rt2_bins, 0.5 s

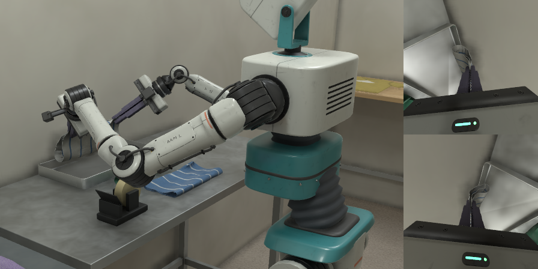R 715 -54 951, 62 51 -60, -70 -1 -72, 4. L 714 148 950, 63 -50 -60, 69 0 72, 3. Base. Camera -546 1327 1446, 53 -80 -28, -83 -56 3

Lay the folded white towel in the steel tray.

0 124 127 104 128 131 128 251 124 128 104 129 131 128 253 128 128 128
